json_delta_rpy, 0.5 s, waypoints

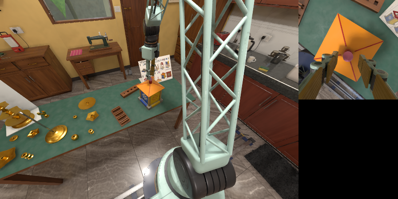R 698 -134 1089, 0 -1 -100, 58 -81 1, 54. Camera 52 177 1585, 60 -28 -75, -42 -91 0

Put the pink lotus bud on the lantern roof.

{"arm": {"position": {"x": -24.2, "y": 5.2, "z": 76.7}, "rotation": {"roll": 0.1, "pitch": 0.1, "yaw": 0.0}}}
